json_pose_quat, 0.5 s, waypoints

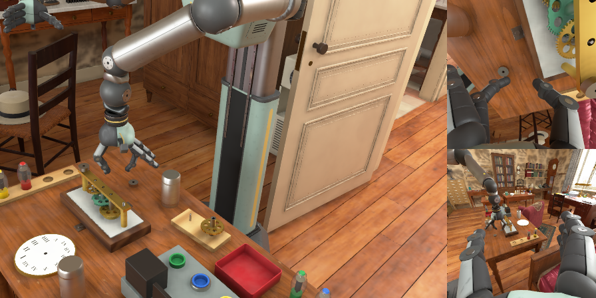R 536 -348 357, 41 91 -7, 91 -40 8, 126, tips 0 -75 145, 23 74 147, 0 74 147, -23 74 147. L 538 101 80, -1 -1 -100, 91 -42 0, 38, tips 0 29 145, 23 -103 129, 0 -27 147, -23 -102 129. Base. Camera 1090 978 791, -64 -57 -52, -71 70 10
{"right": {"position": [0.536, -0.348, 0.357], "rotation": [0.347, -0.597, -0.423, -0.587], "gripper": 0.126, "thumb": [0.000, -0.075, 0.145], "index": [0.023, 0.074, 0.147], "middle": [0.000, 0.074, 0.147], "ring": [-0.023, 0.074, 0.147]}, "left": {"position": [0.538, 0.101, 0.080], "rotation": [0.004, 0.844, 0.536, -0.007], "gripper": 0.038, "thumb": [0.000, 0.029, 0.145], "index": [0.023, -0.103, 0.129], "middle": [0.000, -0.027, 0.147], "ring": [-0.023, -0.102, 0.129]}, "base": [0.000, 0.000, 0.000]}

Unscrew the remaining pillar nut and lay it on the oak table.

{"right": {"position": [0.536, -0.347, 0.358], "rotation": [0.346, -0.597, -0.423, -0.587]}, "left": {"position": [0.597, 0.092, 0.126], "rotation": [0.006, 0.999, 0.037, -0.004], "middle": [0.000, -0.028, 0.146]}, "base": [0.000, 0.001, 0.000]}
